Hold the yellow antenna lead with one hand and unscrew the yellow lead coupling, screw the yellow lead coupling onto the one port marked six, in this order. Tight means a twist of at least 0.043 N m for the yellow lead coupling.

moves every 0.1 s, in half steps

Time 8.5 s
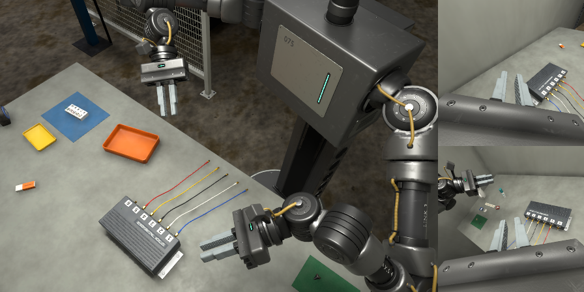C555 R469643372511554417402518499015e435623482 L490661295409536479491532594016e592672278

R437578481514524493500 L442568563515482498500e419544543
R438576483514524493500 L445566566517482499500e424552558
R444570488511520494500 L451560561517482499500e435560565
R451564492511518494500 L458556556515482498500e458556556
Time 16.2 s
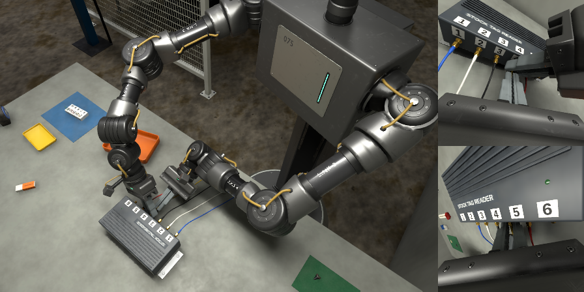C555 R448727344531582452434555551009e442650434 L451726348436548440424474560002e532676323

R500502500514500518500
R499504501538500547500
R499504501554500569500
R497504503563500580500
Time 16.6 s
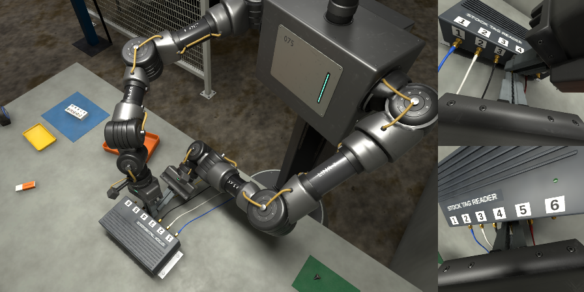C555 R448727344507595470424524560008e446642422 L451725348436548440424474560002e532676323

R496502504561500578500 L501500499501500501500
R497500503548500564500
R499500501534498543510e596490403
R499500501509498511507
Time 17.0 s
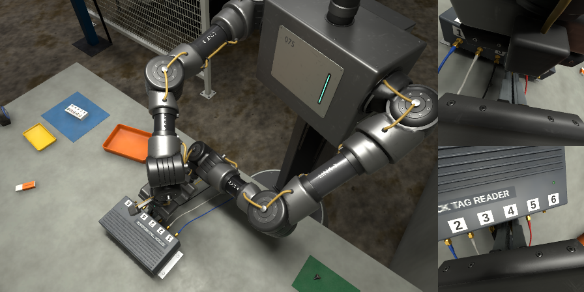C555 R447727344467594502425472560008e466637395 L451726348436548440425473560002e532676323

R500502500485500481500
R504504498460500449500 L500502500
R505504497444500427500
R507502495437498417500
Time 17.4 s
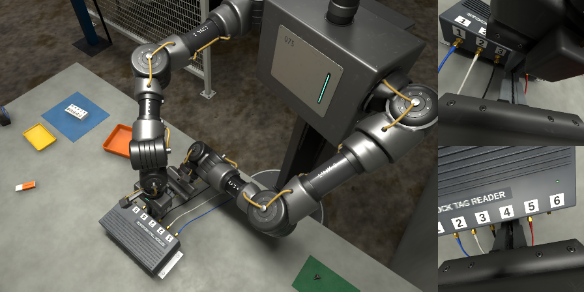C555 R448728344491598484422503562015e451637412 L451726348436548440424473560002e532676323

R503498497438500422500
R501494499448500438500
R499496501463500457485 L501500501
R500498500488500487500
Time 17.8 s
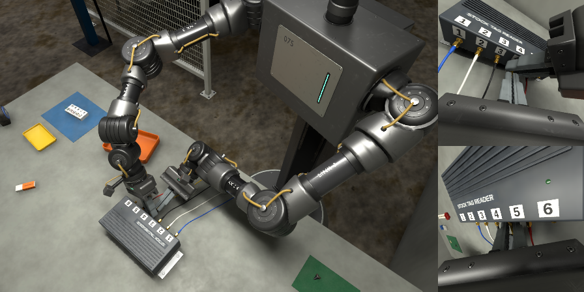C555 R448727344530582452434555552009e442649434 L451726348436548440424474560002e532676323

R500502500514500518500
R500504503540500549500
R500504503554500569500
R497504503563500580500
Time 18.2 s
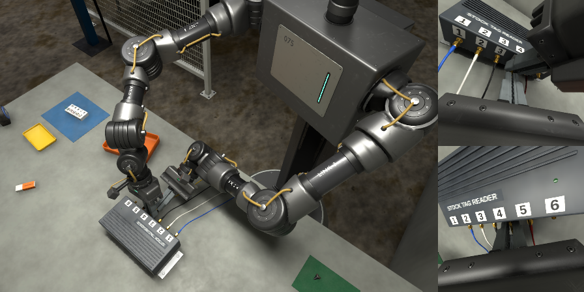C555 R448727344507595470424525560008e446641422 L451726348436548440424474560002e532676323

R497504503561500578500
R497502503549500565500
R499500501532498542510 L500500500
R499500501508498509507
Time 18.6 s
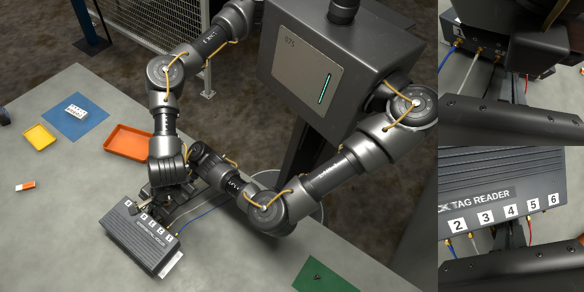C555 R447727344464593504426469559008e466636395 L451726348436548440425473560002e532676323

R501502501485500481500e458490538
R503504500461500450500 L500500500
R505502497446500428500
R503500497435500416500
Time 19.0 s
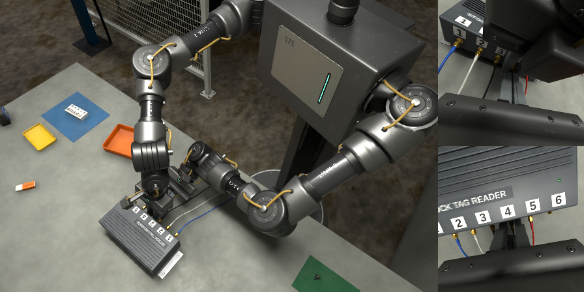C555 R448728344489598485422501562015e452637411 L451726348436548440425473560002e532676323

R503496497434500418500
R501494499446498434500
R500494500463498457485 L500500500
R501498499489500488500
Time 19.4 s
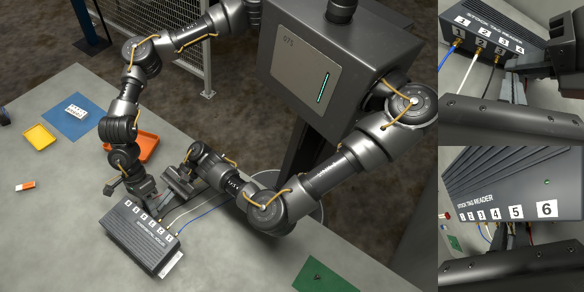C555 R448727344531582452434555552015e442649434 L451726348436548440424474560002e532676323

R500502500514500518500
R500504500538500547500
R499506501554500569500
R497506503563500580500
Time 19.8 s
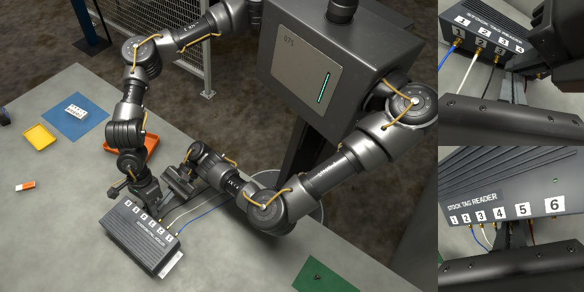C555 R448727344508595470424525560008e446641422 L451726348436548440424474560002e532676323

R497504503563500580500
R497502503549500565500
R499502501532498545500 L500500500
R499502501517498523500
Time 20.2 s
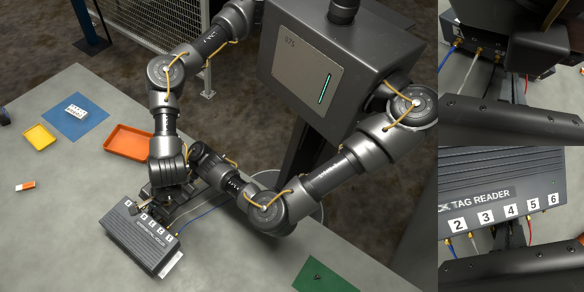C555 R447727344464593504426468559008e466636395 L451726348436548440425473560002e532676323

hold
R500502500
hold
hold
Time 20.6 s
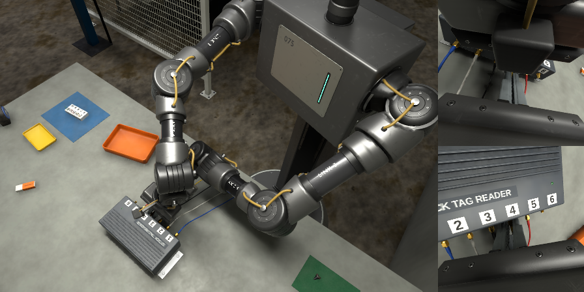C555 R447727344460592507427464558008e469637393 L451726348436548440424473560002e532676323

R501502499489500488510
R501502499477500472507
R503504500460500446500 L499500501499500499500
R503502500446500428500
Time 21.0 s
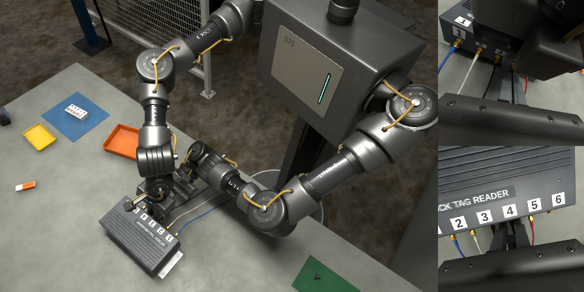C555 R448728344477597494422486561015e458636403 L451726348436548440424474560002e532676323

R501498499437500417500
R501494499436500419500
R499492499447500437500
R500494497463500457485
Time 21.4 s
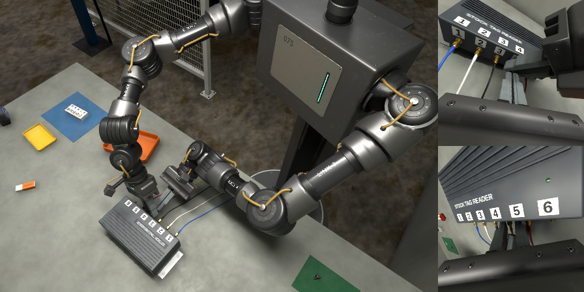C555 R448727344528584453433552553010e442647432 L451726348436548440424474560002e532676323

R503496497489500488500
R500502500514500518500e501472477
R500504500538500547500
R499504501554500569500
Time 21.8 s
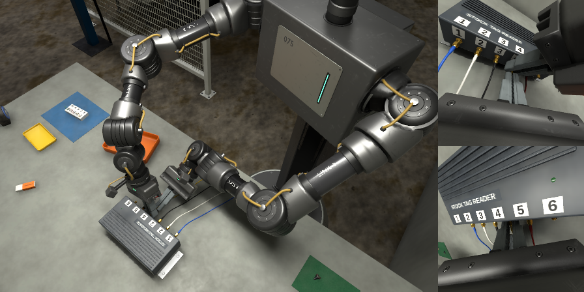C555 R448727344514593465426533559008e443644429 L451726348436548440424474560002e532676323

R497504503563500580500 L501500499
R497502503563500580500
R496500502549500565500
R499500501532498542510
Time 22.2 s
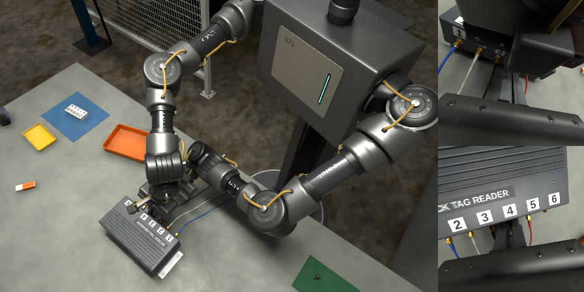C555 R447727344466594503425472560008e462635398 L451726348436548440424474560002e532676323

R500500500506498508507
R500502500483498480500
R500502500461500450500 L500500500
R504502498445500430500
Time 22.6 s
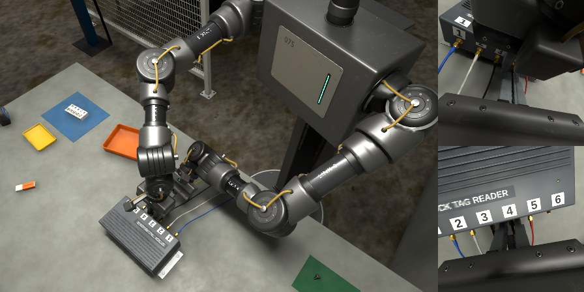C555 R448728344477597494422486561015e458636403 L451726348436548440424474560002e532676323

R503498497437500417500
R501494499436500419500
R499494499446500434500 L500500500
R500494500463500457485
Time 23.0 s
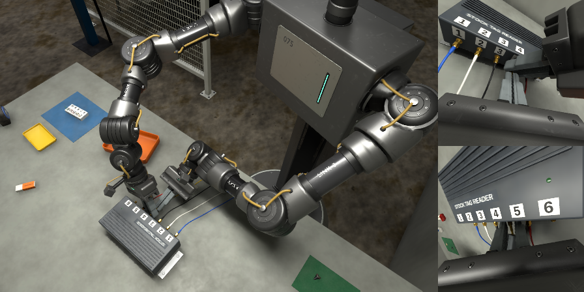C555 R448727344528584454433552553015e442647432 L451726348436548440424474560002e532676323

R501498499489500488500
R501500499512500516500
R500504500538500547500
R499504501554500569500
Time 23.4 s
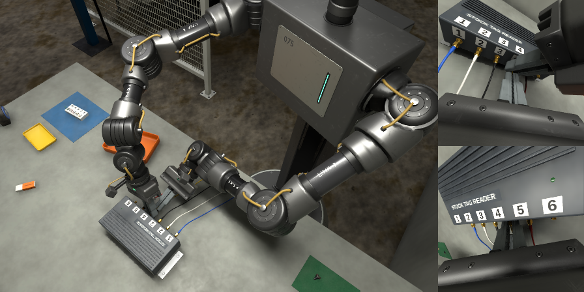C555 R448727344519590461428540557008e443645429 L451726348436548440424474560002e532676323

R497506503563500580500
R497504503561500578500
R497502503549498565500
R499502501532498542510
